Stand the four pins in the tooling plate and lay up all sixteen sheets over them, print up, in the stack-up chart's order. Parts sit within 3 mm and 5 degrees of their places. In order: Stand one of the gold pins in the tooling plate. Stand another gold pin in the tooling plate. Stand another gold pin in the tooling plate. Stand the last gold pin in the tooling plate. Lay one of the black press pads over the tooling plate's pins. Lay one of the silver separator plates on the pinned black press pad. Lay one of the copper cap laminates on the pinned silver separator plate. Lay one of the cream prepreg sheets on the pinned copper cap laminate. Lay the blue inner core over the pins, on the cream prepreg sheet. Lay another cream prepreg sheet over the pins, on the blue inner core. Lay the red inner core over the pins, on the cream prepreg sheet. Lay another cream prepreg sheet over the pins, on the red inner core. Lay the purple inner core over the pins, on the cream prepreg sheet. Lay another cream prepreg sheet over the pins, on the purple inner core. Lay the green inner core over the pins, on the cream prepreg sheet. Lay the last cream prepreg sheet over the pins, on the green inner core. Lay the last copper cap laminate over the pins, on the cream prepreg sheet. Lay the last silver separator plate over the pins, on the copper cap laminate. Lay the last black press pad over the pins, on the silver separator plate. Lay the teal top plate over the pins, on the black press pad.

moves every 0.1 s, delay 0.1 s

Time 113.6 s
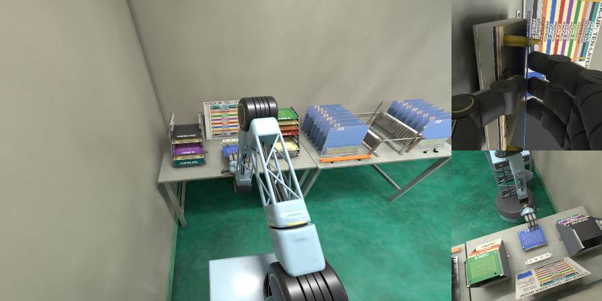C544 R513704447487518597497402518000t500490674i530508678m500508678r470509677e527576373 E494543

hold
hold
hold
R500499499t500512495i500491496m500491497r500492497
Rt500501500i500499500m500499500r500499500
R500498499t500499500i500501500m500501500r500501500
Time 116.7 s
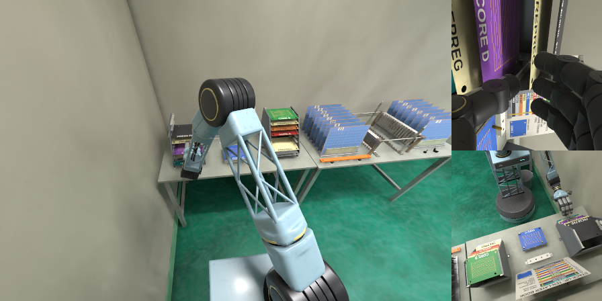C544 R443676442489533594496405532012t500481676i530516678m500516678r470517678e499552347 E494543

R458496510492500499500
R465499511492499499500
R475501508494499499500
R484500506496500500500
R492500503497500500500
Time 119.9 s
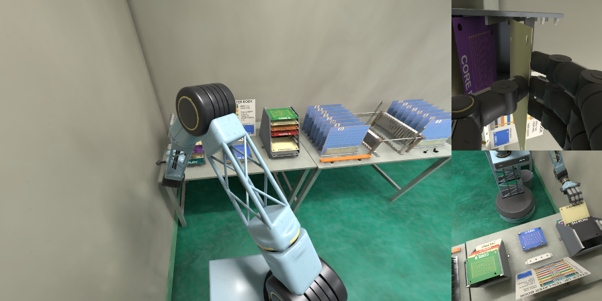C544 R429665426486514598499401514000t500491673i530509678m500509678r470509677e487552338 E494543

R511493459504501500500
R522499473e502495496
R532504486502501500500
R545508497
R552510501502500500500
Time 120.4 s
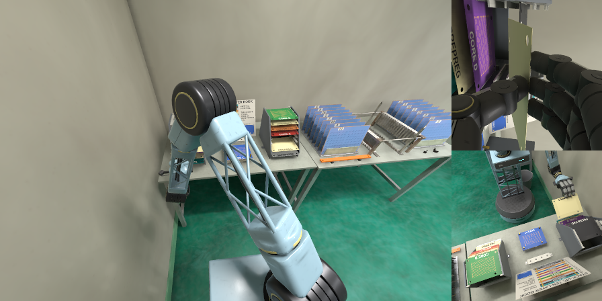C544 R440665414487510599499401510000t500491673i530508678m500509678r470509677e488549335 E494543

R556511503503500500500
R556511504
R555512505502501500500
R555512507502501500500t500523488i500483492m500483492r500486494
R554515511503500500500
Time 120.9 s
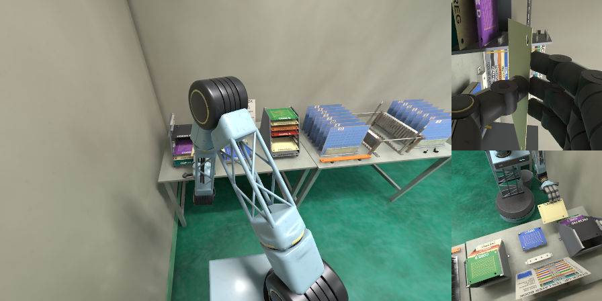C544 R468671416487507599499400507000t500491673i530508678m500509678r470509677e495551343 E494543

R551517516504500500500
R548519522505500501500
R545520527505501501500
R542521532505501501500
R539522535505500500500
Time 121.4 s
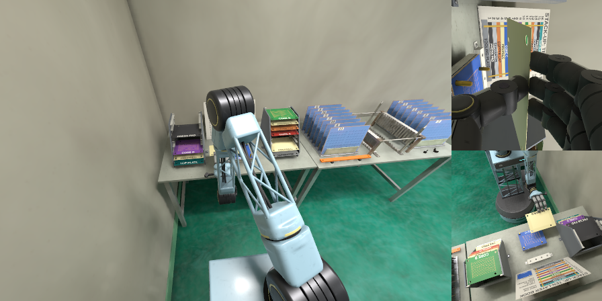C544 R496681429487499599501400499000t500491674i530508678m500508678r470509677e505566360 E494543

R536523536506500500500
R534522535506500501500
R529519531505500501500
R524516524503500500500
R515514514502500500500
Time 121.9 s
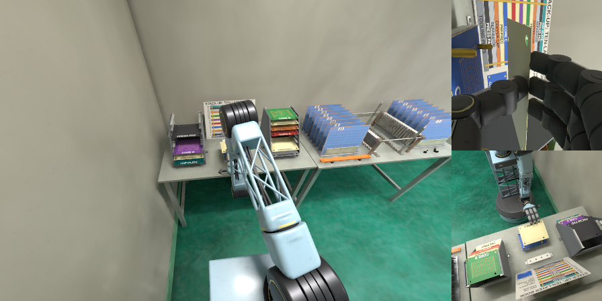C544 R512691445487490599502400490000t500491674i530508678m500508678r470509677e512583372 E494543

R507511507
R502506502r500485493
hold
hold
R500500500
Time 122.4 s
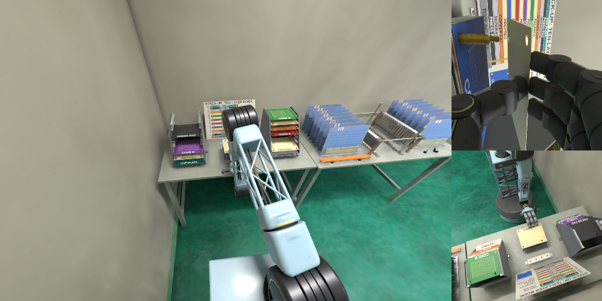C544 R514694447487490599502401490000t500491674i530508678m500508678r470509677e513586374 E494543

R500501500
R500506501
R500511501
R500512500499500500500
R500509500498500500500t500522488i500483491
R500507499497500500500
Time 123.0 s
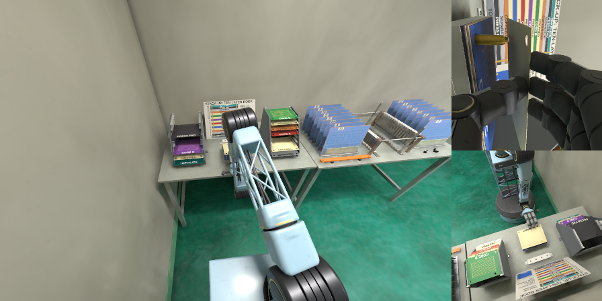C544 R514698447487491599502400491000t500491674i530508678m500508678r470509677e513589375 E494543

R500506499497500500500
R500504499496500499500
R500502499495500499500
R500502499494500499500
R501502499494500499500
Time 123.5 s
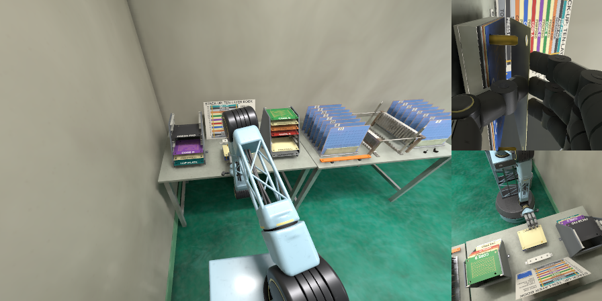C544 R513701447487498599501400498000t500491674i530508677m500508678r470509677e513588375 E494543

R501502499494500499500
R501502499494500500500
R500502499494500500500
R500502499494500499500
R500502499495500499500
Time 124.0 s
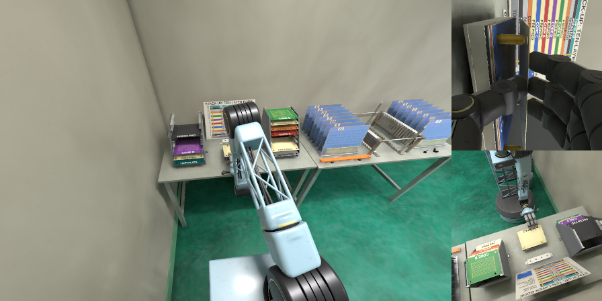C544 R514703447487508599500400508000t500491674i530508677m500508678r470509677e514583373 E494543

R500501499495500499500
R500500499494499499500t500522489r500484492
R500500499494499499500
R501501499495500499500
R500501500495500499500
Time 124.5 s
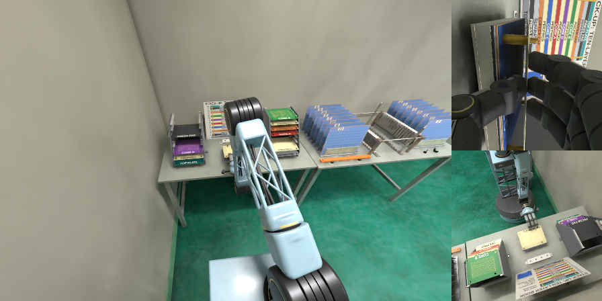C544 R514704447487517598498401517000t500490674i530508677m500508678r470508677e515577370 E494543

R500500500495500499500
R500500500495500499500
hold
R500500499
hold
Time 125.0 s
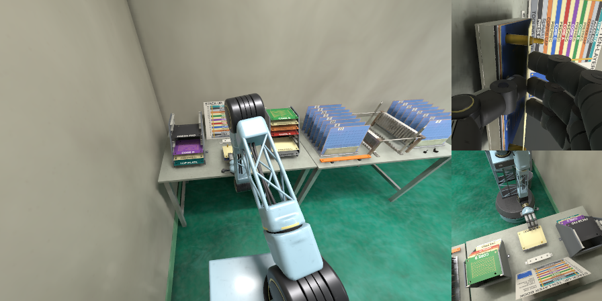C544 R514704447487523597497403522000t500490675i530508677m500508678r470508677e515573369 E494543

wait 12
Rt500514493i500490495m500489495r500491496
R500499499t500502499i500498499m500498499r500498499
R500498499t500499500i500501500m500501500r500501500
hold
Rt500500499i500501500m500501500r500501500
R501499499t500499500r500501500
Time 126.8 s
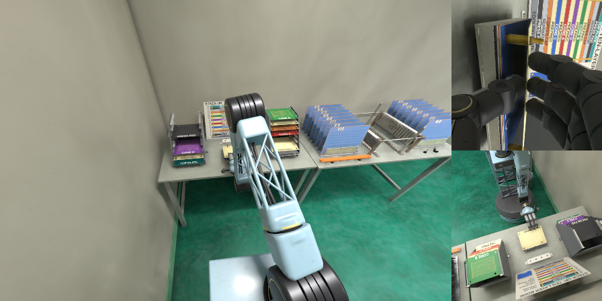C544 R514704447487523596497403523000t500487675i530510678m500510678r470510677e515573368 E494543

R501498497499500500500t500496500i500504500m500504500r500504500
R501498494498500500500t500494500i500506500m500506500r500505500
R501499491498501499500t500493500
R501499489498501499500t500496500r500503501
R502496484i500502500r500502501
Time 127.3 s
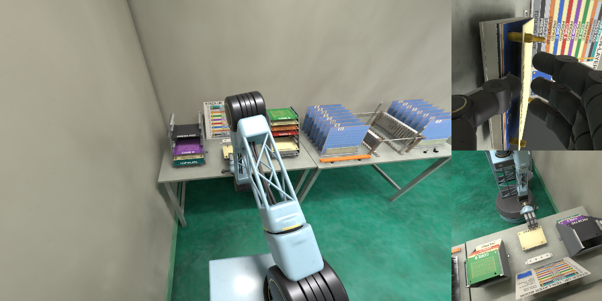C544 R514703443488526596497403525012t500480675i530515678m500516678r470515677e515570367 E494543

R505493481t500501501m500501500
R513489484
R521486492
R533482504
R541481512501500500500
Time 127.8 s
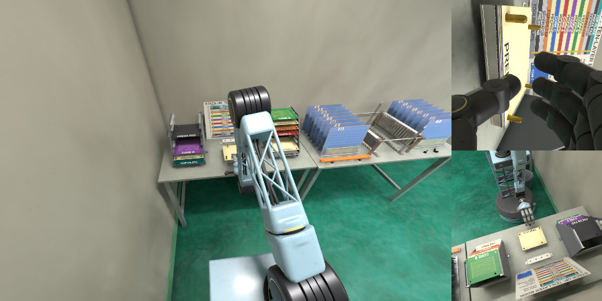C544 R522697438488526596497403526012t500481676i530516678m500516678r470516678e520564364 E494543

R547480517
R547479517501499501500
R548478517
R549479516501500500500
R548480517
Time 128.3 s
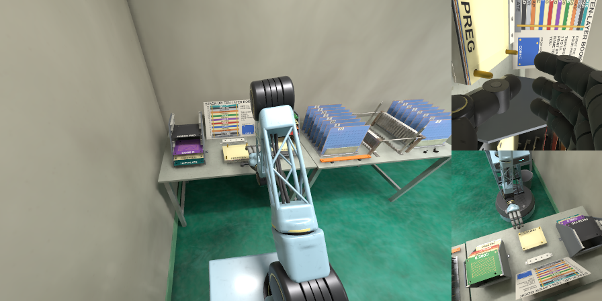C544 R547686447488524596497403524012t500481676i530516678m500516678r470516678e536557362 E494543

R548481517499500500500
R549483517498500500500
R550484517497500499500
R550486518496500499500e522491493
R550488518495500500500
